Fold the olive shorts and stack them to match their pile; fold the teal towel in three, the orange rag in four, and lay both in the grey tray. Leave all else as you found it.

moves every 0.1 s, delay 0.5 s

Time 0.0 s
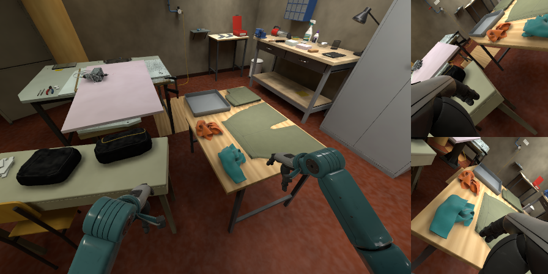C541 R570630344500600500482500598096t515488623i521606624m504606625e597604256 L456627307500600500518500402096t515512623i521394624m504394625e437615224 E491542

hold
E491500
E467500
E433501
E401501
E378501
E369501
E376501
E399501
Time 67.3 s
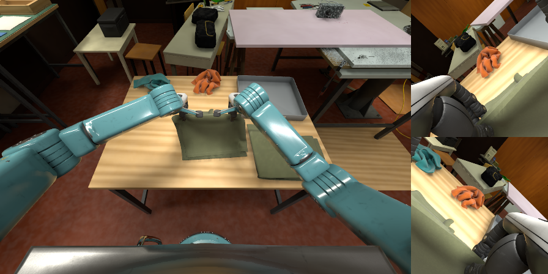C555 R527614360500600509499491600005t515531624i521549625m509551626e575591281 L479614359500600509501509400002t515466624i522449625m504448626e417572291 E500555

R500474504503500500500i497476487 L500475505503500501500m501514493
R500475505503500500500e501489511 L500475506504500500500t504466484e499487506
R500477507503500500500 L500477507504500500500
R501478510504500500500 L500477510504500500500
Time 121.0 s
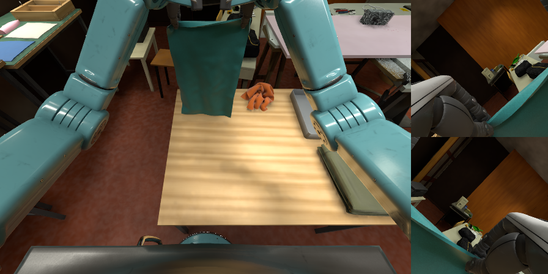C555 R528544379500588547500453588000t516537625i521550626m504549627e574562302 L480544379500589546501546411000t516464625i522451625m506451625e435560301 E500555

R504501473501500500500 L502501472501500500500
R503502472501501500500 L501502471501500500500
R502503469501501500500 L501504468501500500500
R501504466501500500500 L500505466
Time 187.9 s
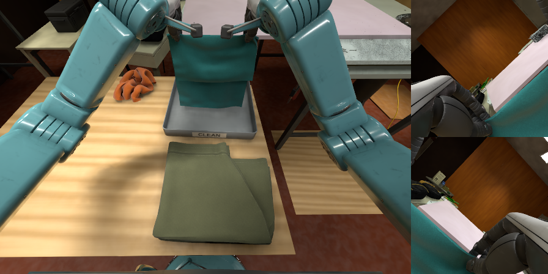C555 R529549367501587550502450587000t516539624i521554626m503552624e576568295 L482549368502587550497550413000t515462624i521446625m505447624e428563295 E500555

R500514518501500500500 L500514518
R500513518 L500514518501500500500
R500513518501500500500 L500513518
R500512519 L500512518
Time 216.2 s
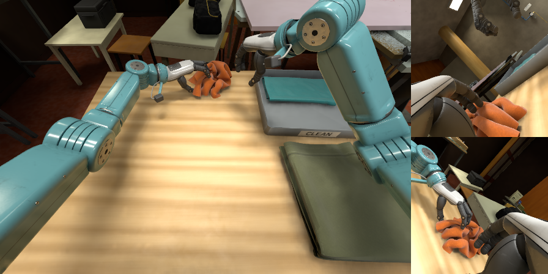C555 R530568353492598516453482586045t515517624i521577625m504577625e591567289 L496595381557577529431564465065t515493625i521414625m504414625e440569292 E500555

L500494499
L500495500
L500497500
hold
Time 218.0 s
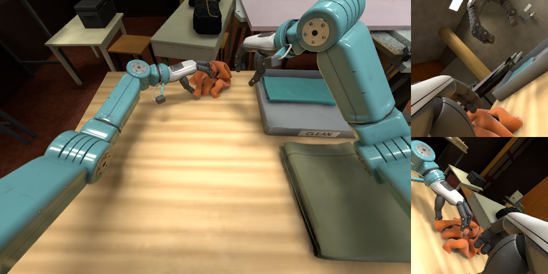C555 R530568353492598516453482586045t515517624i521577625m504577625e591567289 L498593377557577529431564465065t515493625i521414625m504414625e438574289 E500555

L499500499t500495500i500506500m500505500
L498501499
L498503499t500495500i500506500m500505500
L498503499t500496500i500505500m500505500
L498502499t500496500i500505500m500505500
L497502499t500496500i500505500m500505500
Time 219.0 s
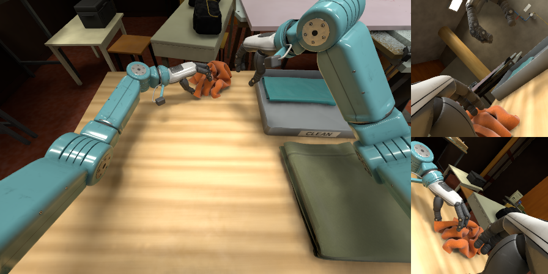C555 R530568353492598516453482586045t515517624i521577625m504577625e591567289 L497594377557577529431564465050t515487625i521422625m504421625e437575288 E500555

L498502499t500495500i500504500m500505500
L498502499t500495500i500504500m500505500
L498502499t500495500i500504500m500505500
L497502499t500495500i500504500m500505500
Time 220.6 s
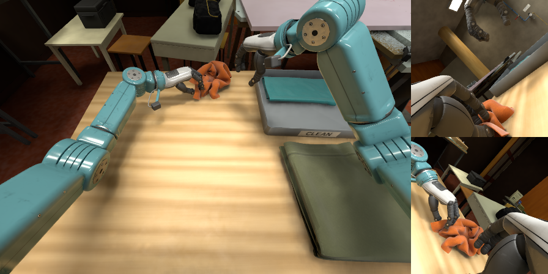C555 R530568353492598516453482586045t515517624i521577625m504577625e591567289 L493598375557577529431564465005t516464625i521443625m504445625e435578286 E500555

Lt500489496i499507497m501505497
Lt502476491i498515494m501510495
Lt504464483i497521489m501513492
Lt504460480i497522488m501515492
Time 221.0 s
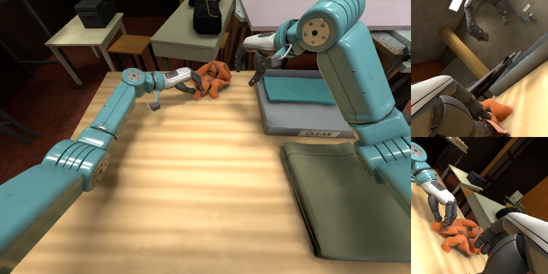C555 R530568353492598516453482586045t515517624i521577625m504577625e591567289 L493598375557577529431564465000t515462626i522445627m504449627e435578286 E500555

Lt504460480i497523488
Lt504461481
hold
L498498498
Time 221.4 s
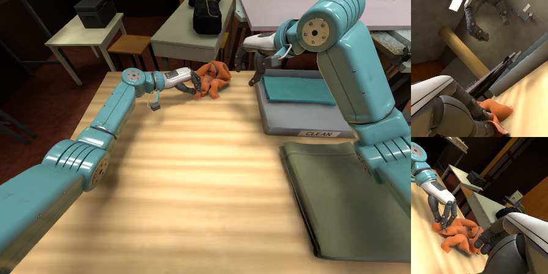C555 R530568353492598516453482586045t515517624i521577625m504577625e591567289 L493598375557577529431564465000t515463626i522449626m505450626e435578286 E500555

L494494496499499501500
L489490495499498502500
L484488494499497503500
L481488493498496503500e476502492
L479489493498496503500
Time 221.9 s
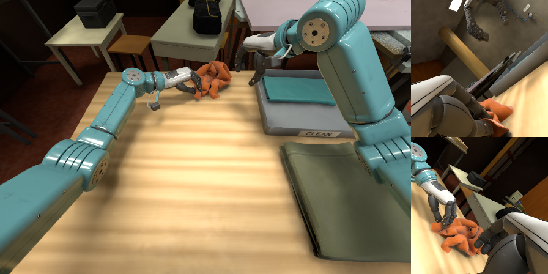C555 R530568353492598516453482586045t515517624i521577625m504577625e591567289 L493598375557577529431564465000t515462626i521447626m505450627e434578286 E500555

L479492493498497503500
L480495494498497503500
L482497496
L486498498499498501500
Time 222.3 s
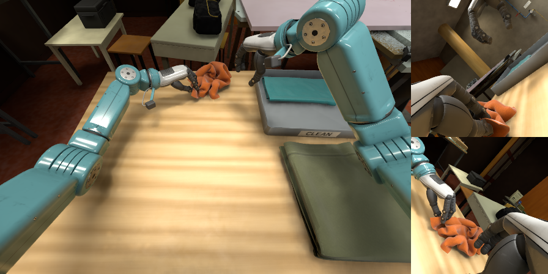C555 R530568353491598516453482586045t515517624i521577625m504577625e591567289 L488594372553579530431561462000t515462626i521447626m505450627e427580283 E500555

L491499499499499501500
hold
L499499500
hold
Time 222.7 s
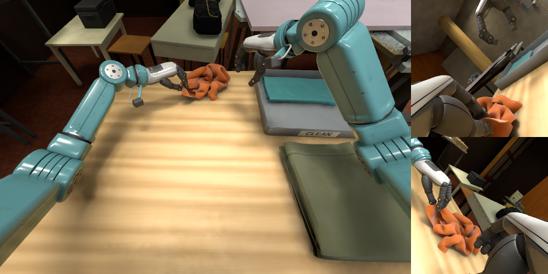C555 R530568353492598516453482586045t515517624i521577625m504577625e591567289 L479591370548582530430557456000t515461626i521447626m505450627e419580280 E500555

hold
hold
L500501500
R500501500
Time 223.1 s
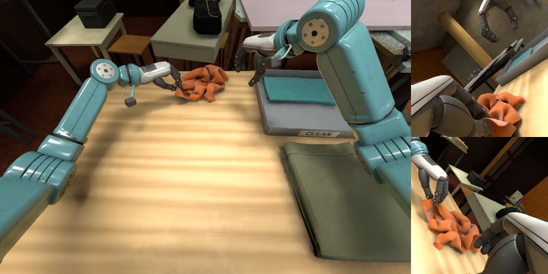C555 R530568353492598516453482586045t515517624i521577625m504577625e591567289 L476591369547583530430556455000t515461626i521447626m505450627e418580279 E500555

R500502500e500497495 L500502500e502494497
Re500493491 Le505488496
Re500490489 Le507484495
Re500489488 Le508483495
Re500488488 Le510481495
R500500500e499488488 L500500500e510480496
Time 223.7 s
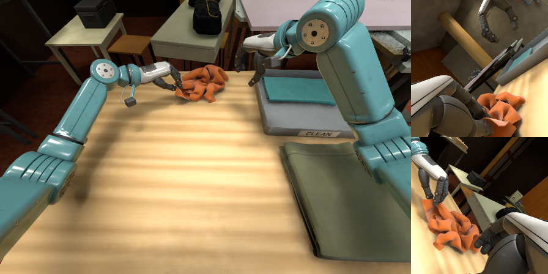C555 R530569353492598515453482586045t515517624i521577625m504577625e591568288 L476592370547583530430556455000t515461626i521447626m505450627e418580279 E500555

Re499488489 Le509481497
R500500500e499490491 L500500500500499501500e508484497
Re500492493 Le506488498
R500499499 L500499500
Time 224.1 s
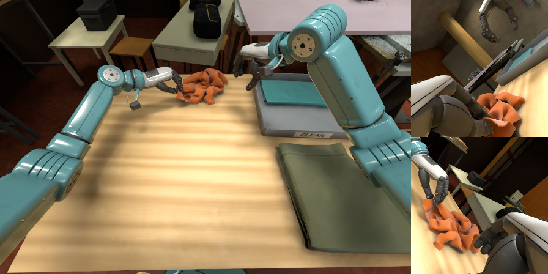C555 R530576358492598516453482586045t515517624i521577625m504577625e591571288 L476600374547583530430556455000t515461626i521447626m505450627e421580282 E500555

R500500500
hold
hold
hold
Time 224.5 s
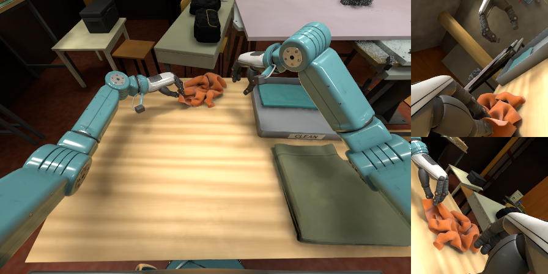C555 R530583361492598516453482586045t515517624i521577625m504577625e591573288 L476606377546583530430555455000t515461626i521447626m505450627e425580285 E500555

hold
R495504504502499501500t500497500i500502500m500502500 L500500500
R489509508503498502500t500494500i500505500m500505500
R483516512505496503500
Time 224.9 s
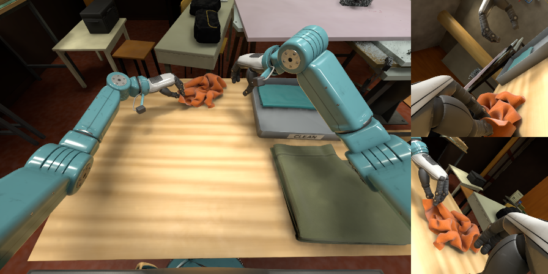C555 R530583361492598516453482586045t515517624i521577625m504577625e591573287 L476606377546583530430555454000t515461626i521447626m505450627e425580284 E500555

R480519515507495504500
R479522517507495505500
R479522517507495505500
R480523517508495504500
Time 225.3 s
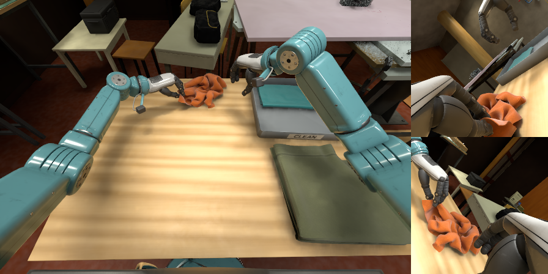C555 R527585363490598517452480585049t515515624i521578625m504579625e590574287 L476606377546583530430555454000t515461626i521447626m505450627e425580284 E500555

R481523517508495504500
R481523517507495505500
R481524516507495505500
R483522515506496505500
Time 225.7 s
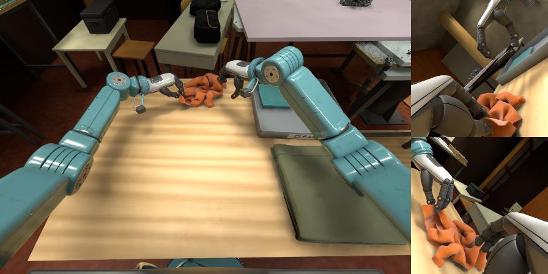C555 R518594370482595525447469579055t515512624i521581625m504582625e584578287 L476606377546583530430555454000t515461626i521447626m505450627e425580284 E500555

R486519513506496504500
R490515510505497503500
R493511507503498502500
R496506504
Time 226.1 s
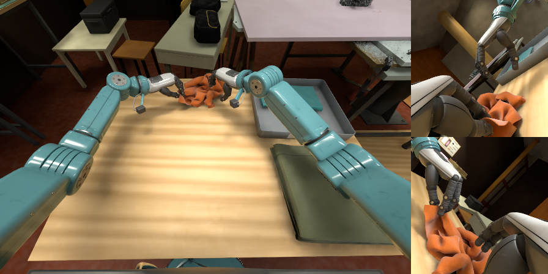C555 R510603377474591533444458571055t515512624i521581625m504582625e578581287 L476606377546583530430555454000t515461626i521447626m505450627e425580284 E500555

R499502502501499501500
hold
R501500500500500500500
hold
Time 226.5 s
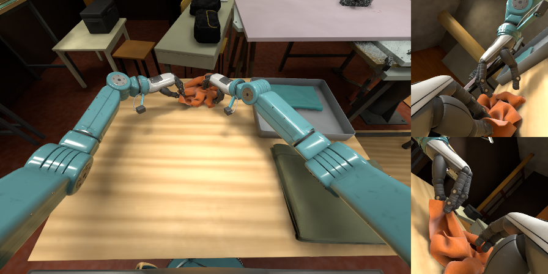C555 R505610382468587537443451566055t515512624i521581625m504582625e573581288 L476606377546583530430555454000t515461626i521447626m505450627e425580284 E500555

hold
hold
hold
hold
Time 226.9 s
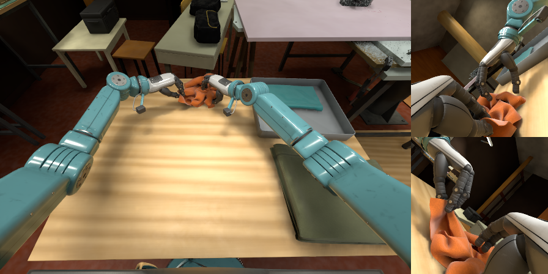C555 R504611382467586538443450565055t515512624i521581625m504582625e572580288 L476606377546583530430555454000t515461626i521447626m505450627e425580284 E500555

R501500500
hold
R501500500
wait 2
R499503500
R498506500
R497508501
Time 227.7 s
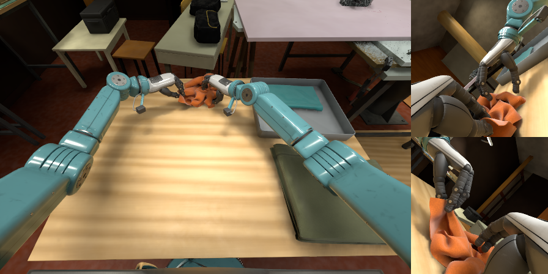C555 R505610382467587538443450565055t515512624i521581625m504582625e573580288 L476606377546583530430555454000t515461626i521447626m505450627e425580284 E500555

R497507502
R497507503
R498506503
R499504502
R500502501
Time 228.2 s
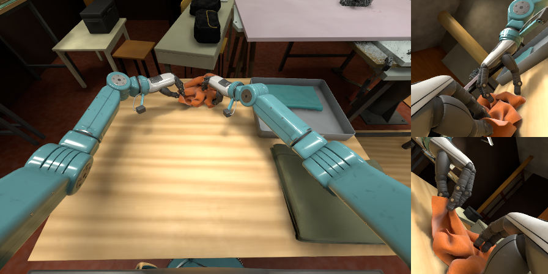C555 R504613382467587538443450565055t515512624i521581625m504582625e572581288 L476606377546583530430555454000t515461626i521447626m505450627e425580284 E500555

hold
hold
Rt500499501
hold
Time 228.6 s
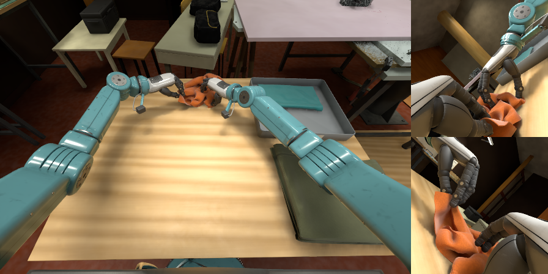C555 R503615383467587538443450565055t515512624i521581625m504582625e570580289 L476606377546583530430555455000t515461626i521447626m505450627e425580284 E500555

L499500500
L495500499
L490501499
Rt500498500 L485502498
L481502497500499499500
L479502497
L479502497
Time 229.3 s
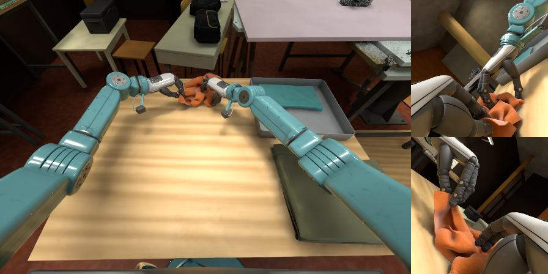C555 R503615383467587538443450565054t515513625i521581625m504582625e569580289 L474606377546583530430555454000t515462626i521447626m505450627e424580284 E500555

Rt500498500 L480502497
L479502497500499500500
Rt500497499 L478502497
L479502497
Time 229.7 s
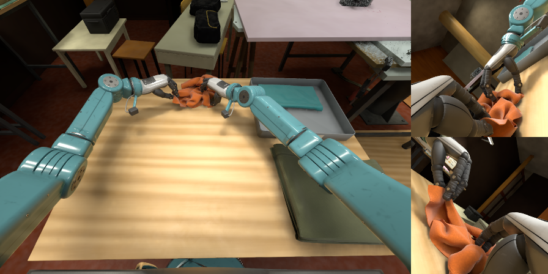C555 R503615383467587538443450565054t515513625i521581625m504582625e569580289 L467607376547583531431556454000t515462626i521447626m505450627e421581282 E500555

L481502498500499500500
L484502498
L487502498
L491501499
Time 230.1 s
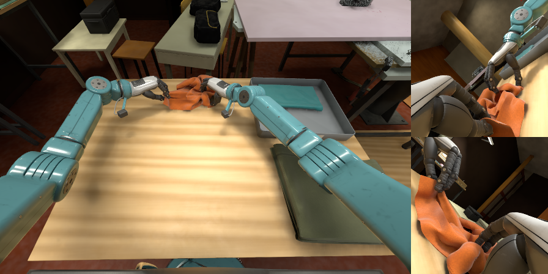C555 R503615383467587538443450565054t515512625i521581625m504582625e569580289 L459607374546583532432556453000t515462626i521447626m505450627e416581280 E500555

Rt500497501 L495500500
hold
L500500500
hold
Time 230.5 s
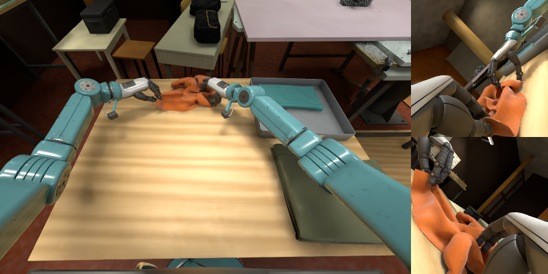C555 R503615383467587538443450565055t515512624i521581625m504582625e569580289 L452608373546583532432556453000t515461626i521447626m505450627e414581279 E500555

hold
hold
Rt501496500 L496500500
L492501499500499500500
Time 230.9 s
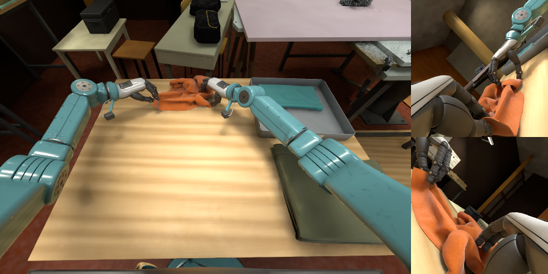C555 R503615383467587538443450565054t515512624i521581625m504582625e569580289 L450608373546583532432556453000t515461626i521447626m505450627e413581279 E500555

L488501499
L486502499499499501500
L484502499499499501500
Rt500496500 L484502498
L486502499500498500500
